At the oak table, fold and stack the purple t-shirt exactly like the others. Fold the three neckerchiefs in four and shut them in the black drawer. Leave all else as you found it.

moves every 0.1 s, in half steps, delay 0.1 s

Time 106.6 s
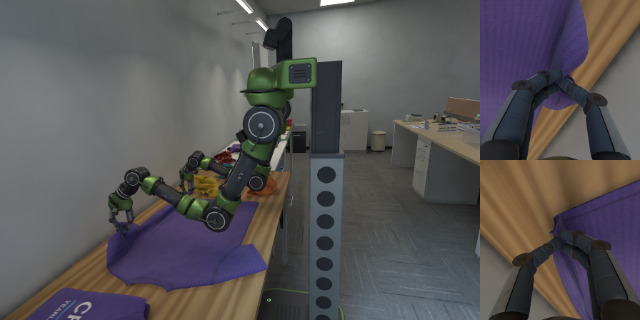C515 R419640607486599503584514448000t500496645i512508646m488507646e522615578 L380625491486599503401486494000t500505646i512494647m488493647e482609473

R528488494503496507500 L567476483502504508500
R530490493503496507500 L569482484502504508500
R529492492504496509500 L570486482500504507500
R528496494 L563490485501504506500
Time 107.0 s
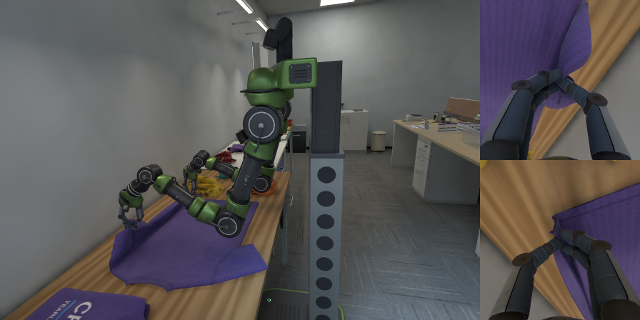C515 R424638606482598505585518450000t500496645i512508646m488507646e528617576 L392622488481598505402481496000t500505646i512494647m488493647e493614471

R518498497501498506500 L542494489501504503500
hold
hold
hold
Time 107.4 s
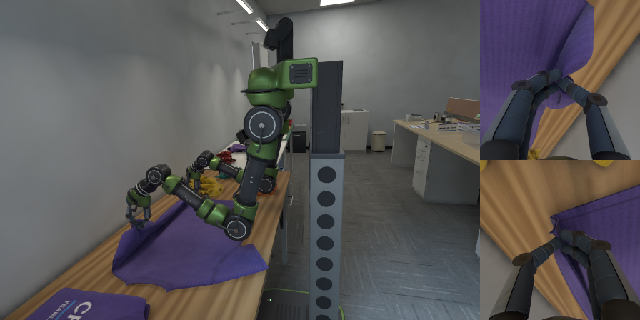C515 R426638605479598505585521451000t500496645i512508646m488507646e531618576 L397621487479598505402480498000t500505646i512494647m488493647e497616469

hold
R503498499
hold
L503498499
R503500499
hold
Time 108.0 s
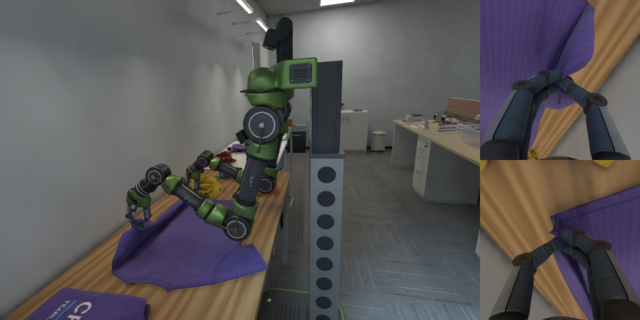C515 R426638605479598505585520451000t500496645i512508646m488507646e531618576 L397621487480598505402480498000t500505646i512494647m488493647e497616469

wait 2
R511494497502500504500 L526494495501498506500
R521490497502498508500 L549492490502496508500
R529492495503498511500 L568496486503496511500
R532496494504498512500 L572504483503498511500
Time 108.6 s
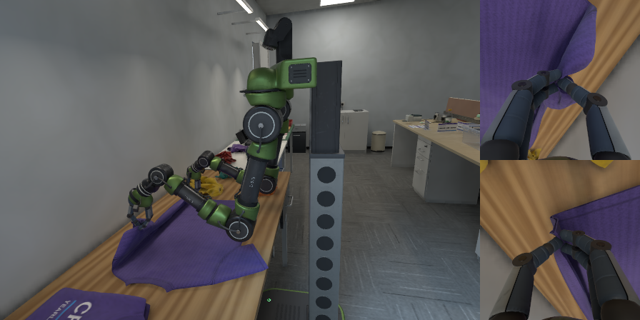C515 R428637605477597506584523451000t500496645i512508646m488507646e535618575 L401621486477597506403477496000t500505646i512494647m488493647e505617468

R530502493504498512500 L570512482503500511500
R528506494505496510500 L567518483503500511500
R525508494504496509500 L564524484503500511500
R525510494503498511500 L562528484503500511500
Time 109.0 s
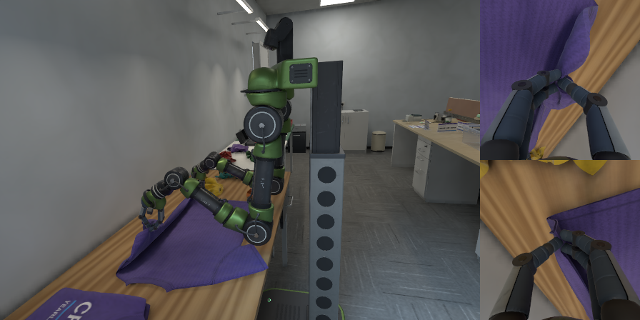C515 R432637604470595508583530454000t500496645i512508646m488507646e544619573 L413623483470595507405470495000t500505646i512494647m488493647e521619465

R526512495503498511500 L559532485503500511500
R526512495504498512500 L558534487503500511500
R524514496504496512500 L555538487503500511500
R522516495504496512500 L551542487503500511500
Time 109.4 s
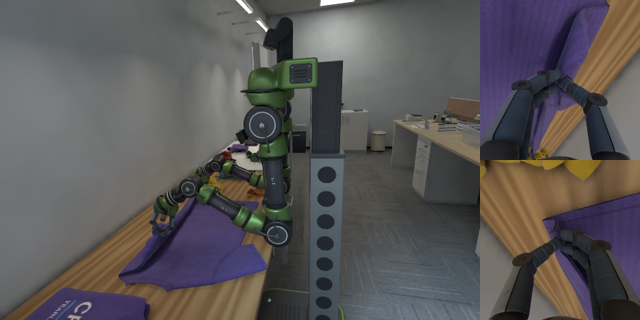C515 R436640603464593509582536455000t500496645i512508646m488507646e552619571 L422628480464593509407464495000t500505645i512494647m488493647e538618461

R519518496503498511500 L545546488503500511500
R518518494504498509500 L541548490503500511500
R517520496504498509500 L539550491503500511500
R517522496505498510500 L536552492503500511500
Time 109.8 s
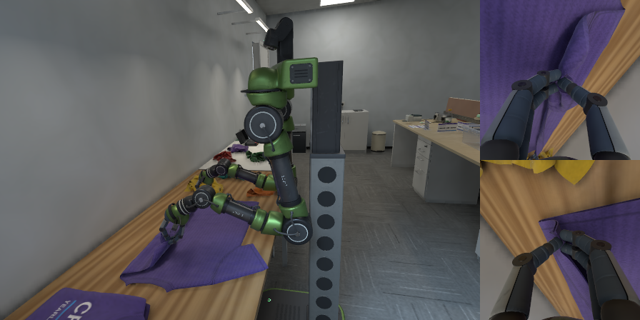C515 R439643602458590510580542457000t500496645i512508646m488507646e559619569 L430636478458590510409459494000t500505645i512494647m488493647e553615459

R514522497504498512500 L530554493504500512500
R511520497504498512500 L525550494503500511500
R508514498 L517536496502500508500
hold
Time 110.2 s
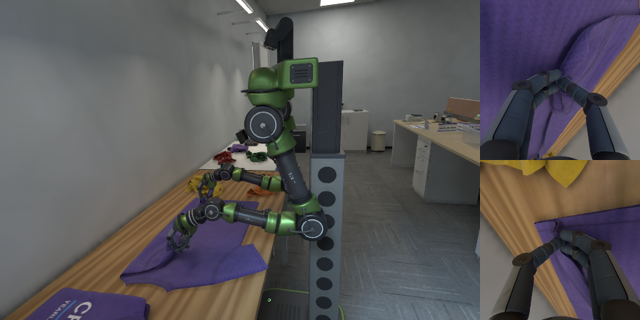C515 R441646602452587512578548460000t500496645i512508646m488507646e565618568 L434645477452587512412453493000t500505645i512494647m488493647e562611458

L503506499
R500500500
hold
hold
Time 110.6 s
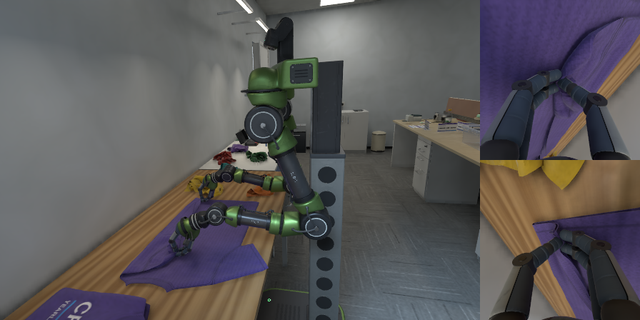C515 R441647602452587513577549460000t500496645i512508646m488507646e565618568 L435646477451587512413452493000t500505645i512494647m488493647e562611458

hold
hold
R500500500 L498500499
hold
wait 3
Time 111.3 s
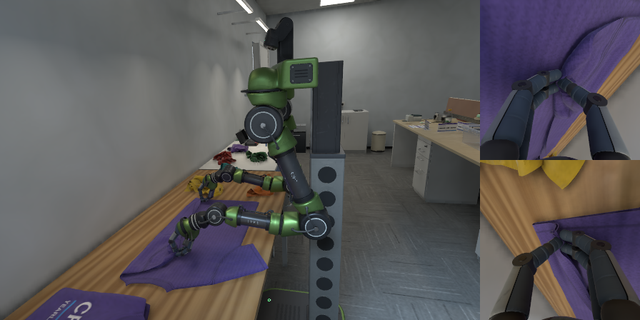C515 R441647602452587513577549460000t500496645i512508646m488507646e565618568 L435646477451587512413452493000t500505645i512494647m488493647e562611458

Ri500483492 L503498499m500519490
R503496499t500512492i500491495m500491495 L503496499t500487492i500509494m500511494
Rt500492498i500506499m500507499 Lt500507498i500493498m500494498
R506496499t500480501i500517501m500518501 L503496499t500517500i500482500m500482500
R506496499t500476502i500519502m500520502 L504496500t500524501i500479501m500479501
Ri500514501m500514501 L506494499i500485501m500485501
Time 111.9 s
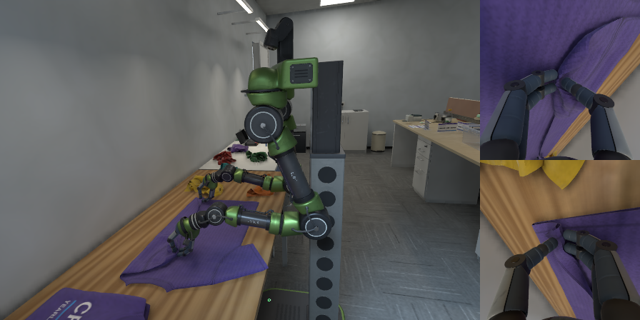C515 R442646602451587513577549460024t500479645i512521646m488521647e566618568 L435646477451587512413452493023t500519645i512480646m488479647e562611458

R503496499497498501500t500493500i500506500m500506500 Lt500509500i500494500m500494500
R506496499i500503500 L506494499t500502500
R511494497497500501500i500503501 L511494497
R519492496500502500500 L517492496
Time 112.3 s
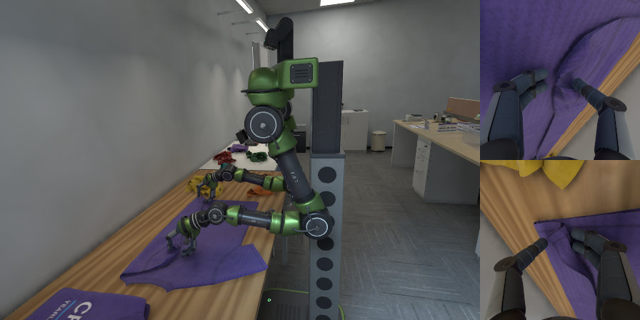C515 R442646601451587511578549460037t500472645i512526646m488527647e566618567 L436645477451587512413452493037t500528645i512474647m488474647e563610458

R524490496500504500500 L522492495
R525490494499504502500i500501500 L525490494
R525490494497504501500i500499500 L528490494
R525486494 L525486494500498500500
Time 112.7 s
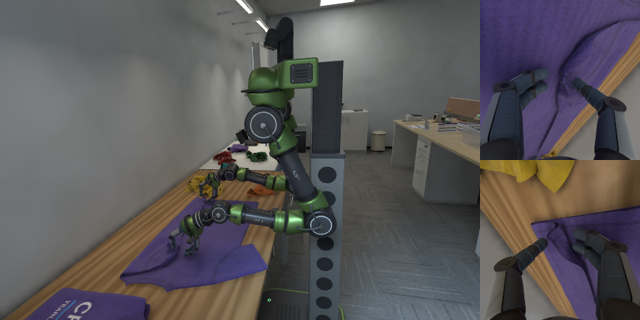C515 R446644601451586512576549458038t500472645i512527647m488527647e570617566 L440644476451586512413452493037t500528645i512474647m488474647e567608457

R523470493495504492500 L520472494498498492500
R522452495495506485500 L515452495498496485500
R520438494494506480500 L511438497497496479500
R519432496492506479500 L510432499496496476500
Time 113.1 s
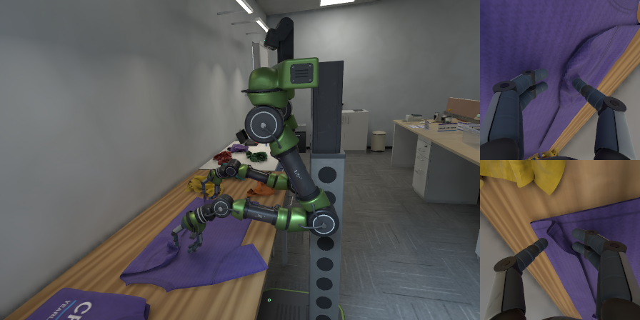C515 R450638600457590511578543454037t500472645i512526647m488527647e569617567 L443637475457590510410458492037t500528645i512474647m488474647e566609457

R520430494490506478500 L510432499496496476500
R522430495491508476500 L508436498498496477500
R522430495493508477500 L506456499498496485500
R521434497492506479500 L503476499
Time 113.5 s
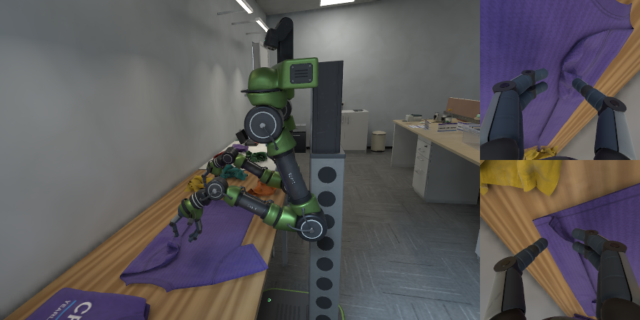C515 R454626599470595508581530449037t500472645i512526647m488527647e560619569 L444627475468595507405469490037t500528645i512474647m488474647e557613458

R517454496495504485500
hold
hold
hold
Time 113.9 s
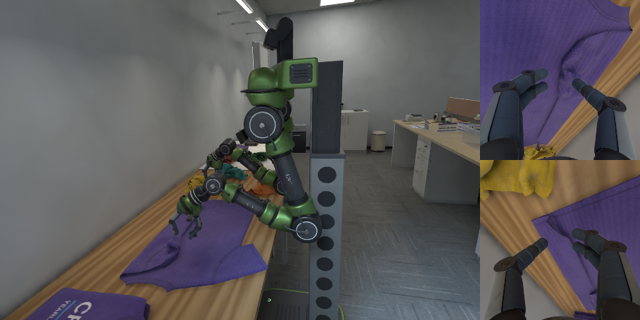C515 R456620598476597506582523447037t500472645i512526647m488527647e553619571 L444626475470595507405470490037t500528645i512474647m488474647e555614458

hold
R493506500498500492500t500496500i500504500m500504500 L483504513497502489500t500504500i500495500m500495500
R486514500496500483500t500487500i500513500m500512500 L464508524496502481500t500513500i500487500m500487500
R477520500493500477500t500486500i500514500m500513500 L447512536494502475500t500514500i500486500m500486500
